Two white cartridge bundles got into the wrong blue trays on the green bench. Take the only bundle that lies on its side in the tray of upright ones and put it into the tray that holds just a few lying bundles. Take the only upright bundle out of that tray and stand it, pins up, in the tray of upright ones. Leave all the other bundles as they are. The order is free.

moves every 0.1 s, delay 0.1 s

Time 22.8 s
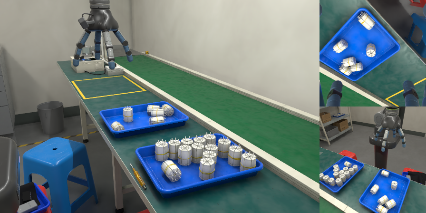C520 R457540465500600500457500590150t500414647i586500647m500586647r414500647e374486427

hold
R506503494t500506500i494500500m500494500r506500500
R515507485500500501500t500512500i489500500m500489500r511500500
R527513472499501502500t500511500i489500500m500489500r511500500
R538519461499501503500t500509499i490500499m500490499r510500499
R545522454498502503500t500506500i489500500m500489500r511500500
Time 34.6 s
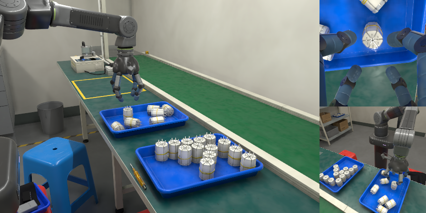C520 R470581498500600500412500548061t500462647i536500647m500539647r465500647e398506442

R500534500t500502500i501500500m500498500r499500500
R500528499r498500500
R500521499
R500513500
hold
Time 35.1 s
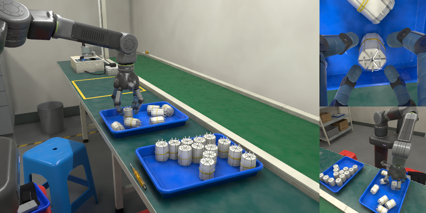C520 R470595497500600500412500548056t500464647i536500647m500536646r465500646e398512445

hold
R500500500
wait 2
Rt500506500i494500500m500495500r505500500
Rt500512500i488500500m500489500r511500500
Rt500513500i487500500m500488500r512500500
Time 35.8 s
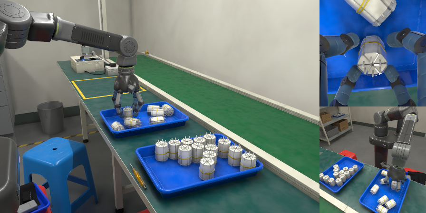C520 R470596497500600500412500548051t500467647i534500647m500534647r466500647e398512445

Rt500506500i492500500m500489500r511500500
Rt500505500i494500500m500495500r505500500
Rt500504498i495500498m500496498r503500498
Rt500509496i488500495m500489495r510500495
Rt500513494i482500491m500482492r517500492
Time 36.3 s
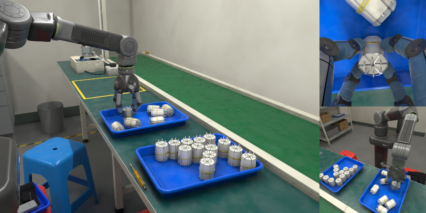C520 R470596497500600500412500548034t500476647i524500647m500526647r475500647e398512445

Rt500514494i481499491m500480491r519500492
Rr518500492
hold
Rt500513494
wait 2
R500486500e500491496
R501471498e500484494
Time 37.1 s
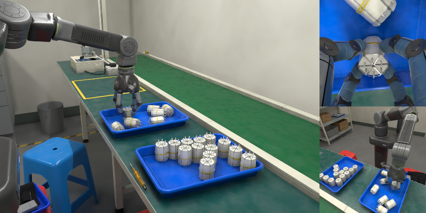C520 R470596497500600500412500548032t500477647i523501647m500525647r476500646e398512445

R504453490e498474489
R508445479e497470486
R514449463m498481491e496466483
R519459450
R523473439
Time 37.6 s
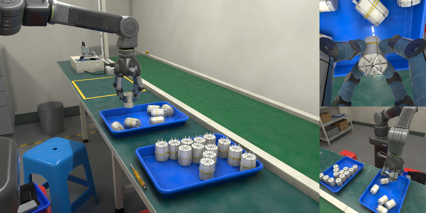C520 R473578490500600500412500548032t500477646i522500646m501525646r476500646e397503441

R525484434
R526493432e505477484
R526499431e509479484
R527502431i483500492m497481491
R527503431
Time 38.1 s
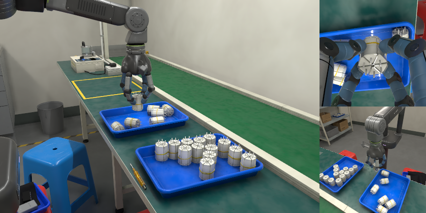C520 R483573463500600500412500548032t500477646i522500646m501525646r476500646e398492434

R527503431
R526503431e520488487
R526504431e523489486
R526504431e526490485
R526504431e528494486
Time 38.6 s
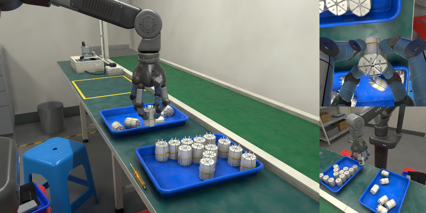C520 R494574435500600500412500548032t500477646i522500646m500525646r476500646e405487429

R526504432e530496486
R525504434e531498486
R524503438m496481491e530499486
R519503449
R514502462
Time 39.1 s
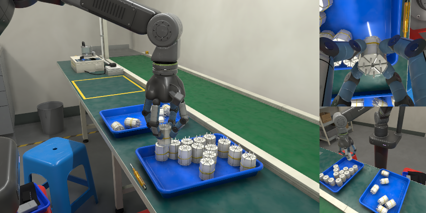C520 R505576409500600500412500548032t500477646i522500646m500525646r476500646e417485423

R508501478
hold
R502500497r519502491
hold
hold
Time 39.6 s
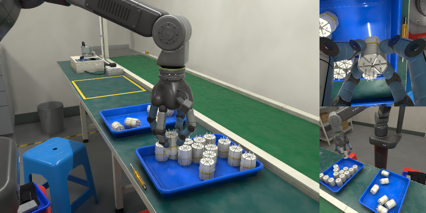C520 R508576401500600500412500548032t500477646i522500646m500525646r475500646e423486421

hold
R500511500
R500522500
R499534500
R500538500e511512505
R500538500
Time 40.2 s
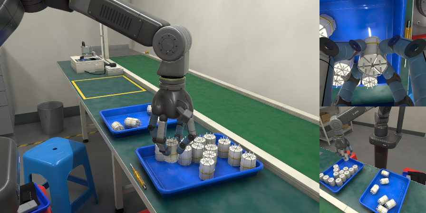C520 R508583401500600500412500548032t500477646i522500646m500525646r475500646e424488422

R500533500
R500526500
R499520500
hold
hold
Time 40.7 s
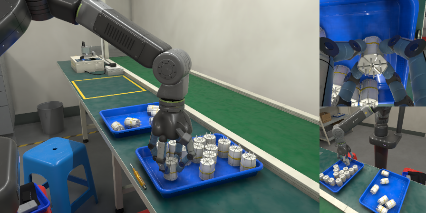C520 R508595401500600500412500548032t500477646i522500646m500525646r475500646e428493424

R500502500
hold
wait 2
Rt500507497i492500497m498490496r510501496
Rt500501500i499500500m500499500r501500500
Rt500499500i501500500m500501500r499500500
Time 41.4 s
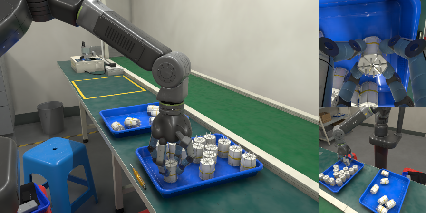C520 R508596401500600500412500548032t500477647i522501646m500525647r475500646e429493424

Rt500498500i502500500m500501500r499500500
R500500500t500498499i502500499m500502499r498500499
Rt500498500i502500500m500502500r498500500
Rt500492500i508500500m500508500r492500500
Rt500493500m500506500r494500500
Rm500504500r496500500
